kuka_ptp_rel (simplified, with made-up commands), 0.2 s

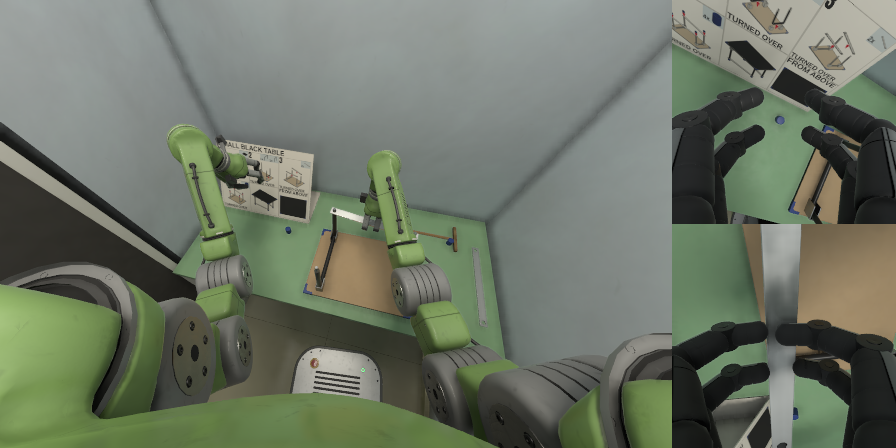R joints -16 11 52 46 56 -143 -96, 555 -65 187, -3 -1 -100, -98 20 3, 5, tips 18 -19 129, 18 2 124, -18 15 132, -18 -20 127. L joints 24 9 45 77 66 -133 144, 606 353 306, 49 -9 -87, 28 -92 26, 33, tips 19 25 146, 18 -25 147, -18 -25 146, -18 25 146. Torso joints 800. Base. Camera 106 10 834, 56 7 -83, 12 -99 0

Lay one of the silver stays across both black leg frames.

R: PTP_REL {A1 -0.03, A2 0.23, A3 -0.72, A4 0.18, A5 -0.52, A6 0.68, A7 -0.49}
R: GRIP(0.0)
R: SET_index({index_x 0.0, index_y 1.4, index_z 0.8})
R: SET_middle({middle_x 0.0, middle_y -1.5, middle_z -1.5})
R: SET_ring({ring_x 0.0, ring_y -0.1, ring_z 1.0})
L: PTP_REL {A1 0.00, A2 -0.07, A3 0.07, A4 0.06, A5 0.04, A6 -0.06, A7 0.05}
L: GRIP(33.5)
